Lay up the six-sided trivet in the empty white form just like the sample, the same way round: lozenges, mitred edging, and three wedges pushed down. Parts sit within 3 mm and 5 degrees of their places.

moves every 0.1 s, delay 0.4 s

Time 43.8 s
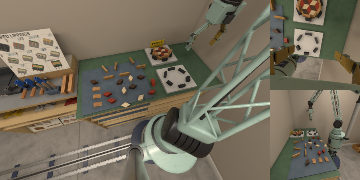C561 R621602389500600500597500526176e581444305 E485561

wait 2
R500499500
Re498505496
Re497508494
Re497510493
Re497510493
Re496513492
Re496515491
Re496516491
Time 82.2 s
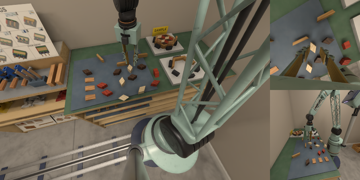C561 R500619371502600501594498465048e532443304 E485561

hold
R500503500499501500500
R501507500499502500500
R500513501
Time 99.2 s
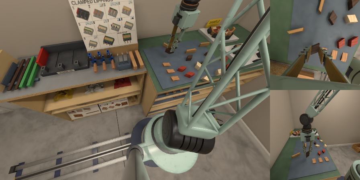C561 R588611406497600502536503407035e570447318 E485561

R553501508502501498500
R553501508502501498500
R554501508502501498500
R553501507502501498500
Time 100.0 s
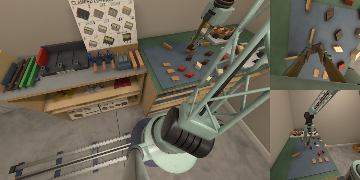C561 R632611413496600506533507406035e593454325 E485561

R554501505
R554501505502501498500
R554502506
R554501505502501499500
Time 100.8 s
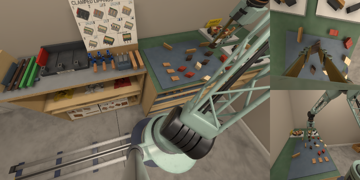C561 R679611418495599510530511405035e619466331 E485561

R554501505503501498500
R555502505503501499500
R554501505
R553502505502501499500
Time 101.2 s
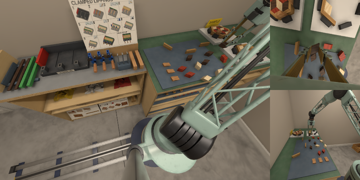C561 R702611420495599512528513405035e633476333 E485561

R553502506502501498500
R553502506503501499500
R553502506503502499500
R553504506
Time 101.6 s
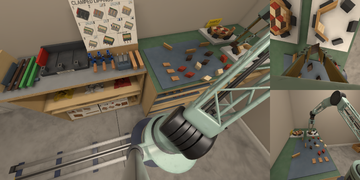C561 R726611422494599514527515405035e648488336 E485561

R550505507503501499500
R544507506
R530507504
R517507503
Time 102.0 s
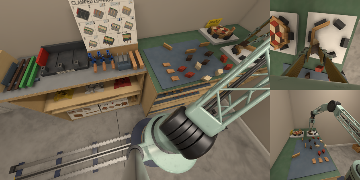C561 R749611424494599516526517405035e663506339 E485561

R507504502501501498500
hold
R500499500
hold
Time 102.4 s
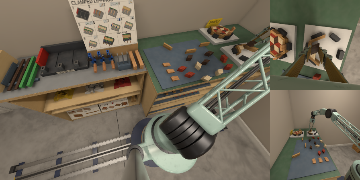C561 R763614426494598518525519405035e673522341 E485561

R500501500
hold
hold
hold
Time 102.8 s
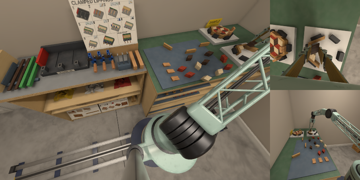C561 R764614426495598519525519405035e673521340 E485561

R500504501
R500508502
R500513501
R500516500
R500517500
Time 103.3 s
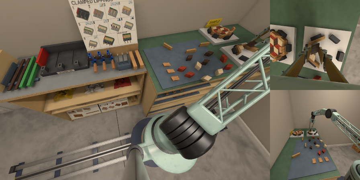C561 R764614426495598518525519405035e673521341 E485561

R500514502
R499509503
R499506505
R499504505
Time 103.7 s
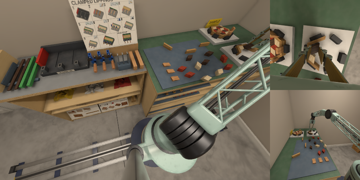C561 R763621427495598518525519405035e674523341 E485561

R499502504
R500501502
hold
hold
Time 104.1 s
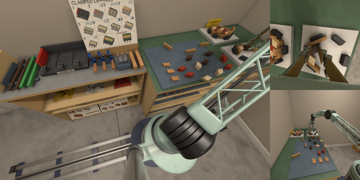C561 R763624429495598518525519405035e674525343 E485561

R500501500500500500512
hold
hold
hold
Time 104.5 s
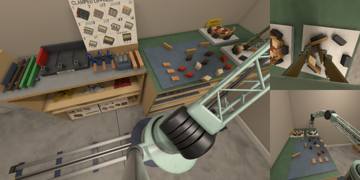C561 R763624429495598518525519405035e674525343 E485561

hold
R499500502
R498500504
R499500507
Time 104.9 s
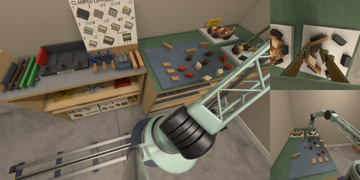C561 R763625429495598518525519405047e674525343 E485561

R500500507
R500500505
hold
hold
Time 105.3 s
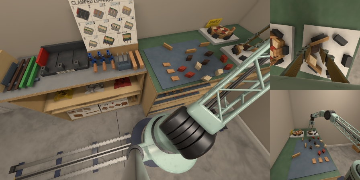C561 R763625431495598518525519405047e674526344 E485561

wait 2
E491495
E467483
E435465
E405449
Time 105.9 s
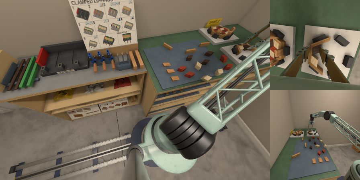C561 R762625432495598518525519405048e674528345 E485561

E389441
E392443
E415455
hold
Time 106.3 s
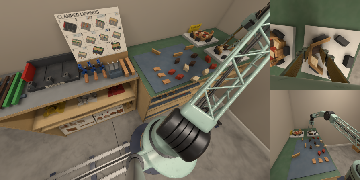C554 R710627482491598517546519413048e643530377 E472554

hold
hold
hold
hold
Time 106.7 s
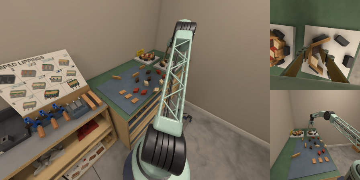C542 R594632538486598512576519438048e574535415 E450542

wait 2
R501499499
R503497498
R503492498
R500487498
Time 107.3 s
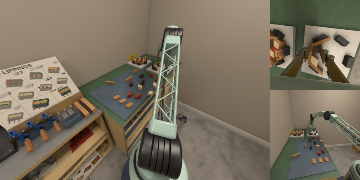C541 R586633540485598511578519440048e569536417 E448541

R493484494501500497500
R487484488502499494500
R481487481503498490500
R478493477503498488500
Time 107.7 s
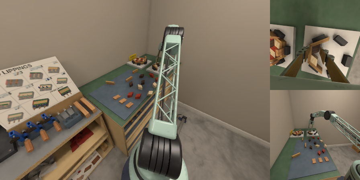C541 R587629539485598512578519440047e569534416 E448541

R475496473504498487500
R475497469504498485500
R473497465503498483500
R472498461503497482500
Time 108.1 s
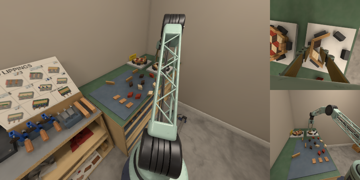C541 R580625532496599516581512443047e559513406 E448541

R473499458503497482500
R474498458502498482500
R476499460501498482500
R477500460501499482500
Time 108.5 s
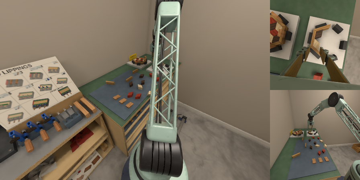C541 R567624514521594526585496447047e543491391 E448541

R478501460501499483500
R477504460501499482500
R477507459501500481500
R477511462501500482500
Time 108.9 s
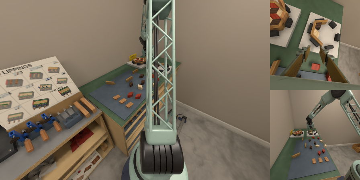C541 R558624498540586531584480449047e527479378 E448541

R481516468500500483500
R487518478500500486500
R493517490500501490500
R498511497499502494500
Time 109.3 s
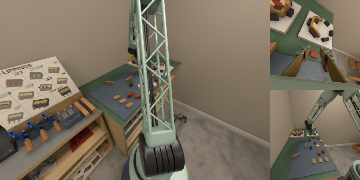C541 R547627479561570537577459450047e512477374 E448541

hold
hold
R501500500500500500500
hold
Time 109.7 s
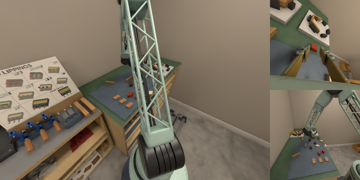C541 R544634474570561537571450450047e503483379 E448541

hold
hold
R504503503
R508506505
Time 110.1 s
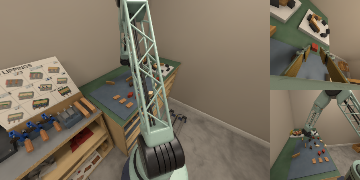C541 R544634474570561537571450450047e502484380 E448541

R511509507
R510509506
R509509506
R509508505501500500500
R509508504
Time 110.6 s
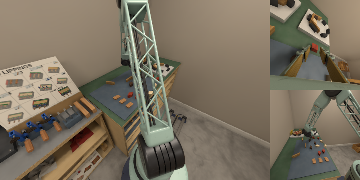C541 R546635476570561537570450450047e504486382 E448541

R507506503
R505504502
R503502502
R501501501
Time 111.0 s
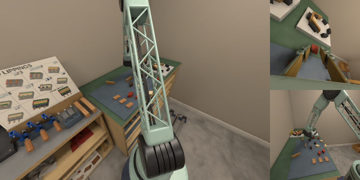C541 R550639478570561537570450449047e506488386 E448541

hold
R500500500500500500482
hold
hold
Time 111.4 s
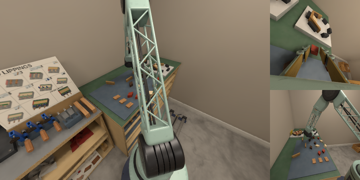C541 R552641479570561537570450449047e507489387 E448541

hold
hold
R500500500500500500492
hold
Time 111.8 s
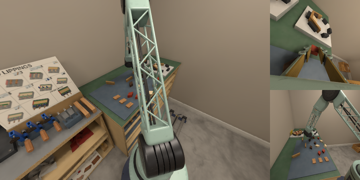C541 R552641479570561537570450449035e507489387 E448541

hold
R500494500
R500487500
R500482499498500501500
R500482500496501503500
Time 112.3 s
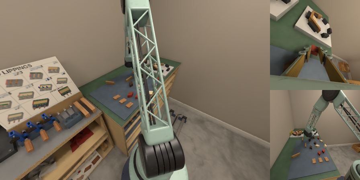C541 R552641479570561537570450449035e507489387 E448541

R500487499492502507500
R500493499489502510500
R499497499487502512500
R498497499487502513500
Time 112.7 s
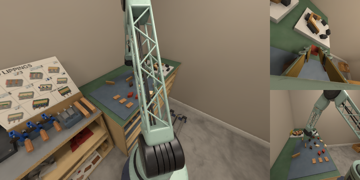C541 R552634479569563535571450450035e509485382 E448541

R497498499487502514500
R497499498486502514500
R498500497486502513500
R499501496486502513500
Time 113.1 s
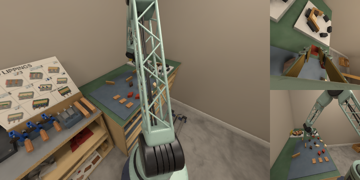C541 R552632479560576522576452456035e515481380 E448541

R499501495486502513500
R499501495486502514500
R499502495486503513500
R499502495486503513500
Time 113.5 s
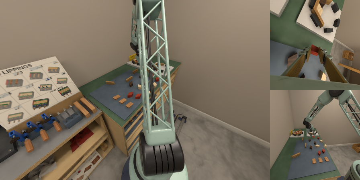C541 R551631477545589504584459463035e522483383 E448541

R499502495485502513500
R500503495485502513500
R499504496485503513500
R500504496486503513500
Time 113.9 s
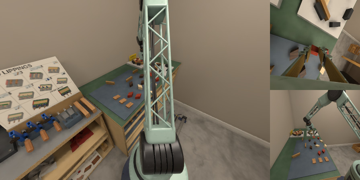C541 R550631475527595484589469468035e530490390 E448541

R500506496485502513500
R500506496485502513500
R500506498485503513500
R500506498485503513500
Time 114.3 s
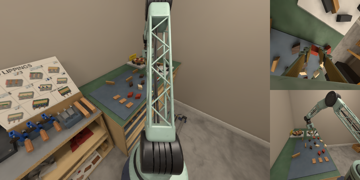C541 R549632473509593464593480471035e538502400 E448541

R500506498486502512500
R500505498488502509500
R501504499491502507500
R500504499493501506500
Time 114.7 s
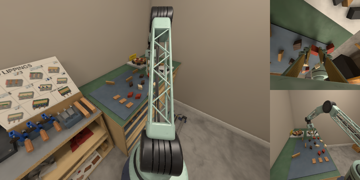C541 R549633472491584446595491471035e546518412 E448541

hold
R501502499498500501500
R501500499
hold
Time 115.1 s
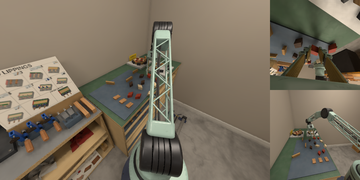C541 R549635472480573435595499470035e551532418 E448541

hold
hold
hold
R499501500
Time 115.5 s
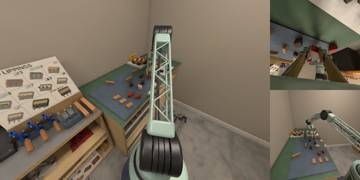C541 R549635472479571433595500470035e552533419 E448541

hold
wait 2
R501505500499501500500
R501510500
R501512500
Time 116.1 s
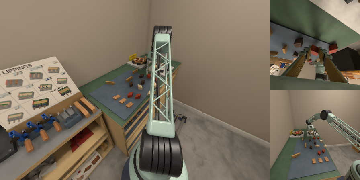C541 R549636472479571433595500470035e552533419 E448541

R500510500
R500507500
R500505500501500500514
hold
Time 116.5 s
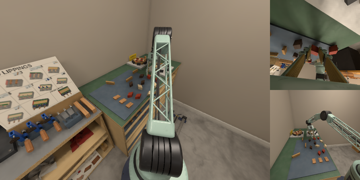C541 R549639472478570432595500469035e552536420 E448541

hold
R500500500
hold
hold
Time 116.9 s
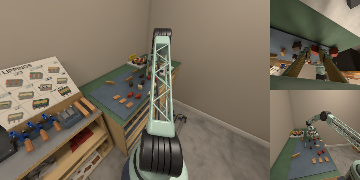C541 R549641472478570432595500469047e552537421 E448541

hold
R500494500
R500486500
R500478500
R500476500502500499500
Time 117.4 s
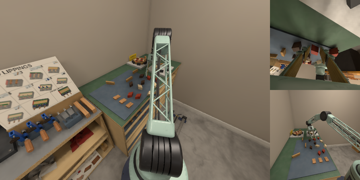C541 R549641472478571433595500469049e552536421 E448541

R500483500507500497500
R500491500512500496500
R500494500516500495500
R500494500518500494500
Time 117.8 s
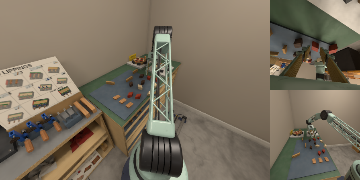C541 R549633472479572434595500469049e552531418 E448541

R500492499520500493500
R499492499520500493500
R498490495520499493500
R497492492519499494500
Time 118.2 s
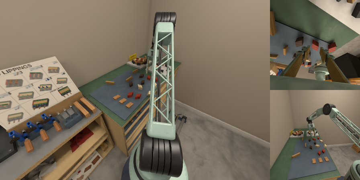C541 R549630472484587453595500469049e549512407 E448541

R494494483518500494500
R492497478516500495500
R494498482512500496500
R498499492507500497500
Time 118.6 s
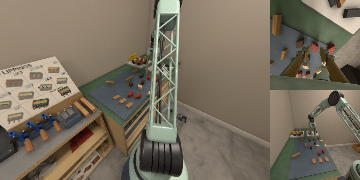C541 R548627469493597478595500470049e544489388 E448541

hold
R499500499
hold
R500500500500500500500
